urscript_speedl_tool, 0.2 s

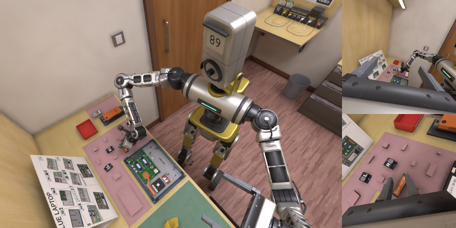R -329 964 499, -65 75 8, 15 3 99, 32. L 105 490 99, -82 7 57, 58 3 82, 110. Base. Camera 1020, -2 80 60, 100 3 0

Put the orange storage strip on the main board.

speedl(in_tool([0.001, -0.001, 0.000, -0.43, -0.02, 0.50]), a=5) # right
rq_move(181) # right
speedl(in_tool([0.000, 0.000, 0.000, 0.00, 0.00, 0.00]), a=5) # left
rq_move(0) # left
set_base([0.000, 0.000, 0.00])
